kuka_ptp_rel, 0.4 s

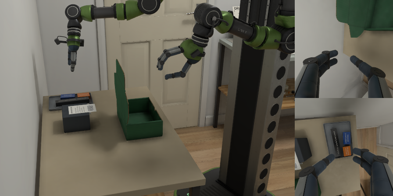R joints 33 31 56 33 -87 75, 601 -508 194, 7 -17 -98, -39 -91 13, 43, tips 0 -31 145, 12 30 146, -12 30 146. L joints -17 -10 124 2 -99 -7, 501 72 323, 75 -33 -58, -52 24 -82, 30, tips 0 24 145, 12 -23 146, -12 -23 146. Torso joints 838. Base. Camera 1212 971 754, -52 -74 -42, -82 58 0

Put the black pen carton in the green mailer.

R: PTP_REL {A1 0.00, A2 -0.03, A3 0.06, A4 0.00, A5 -0.02, A6 0.01}
L: GRIP(30.4)
SET_base({forward -0.1, left -14.3, turn_left 3.08})
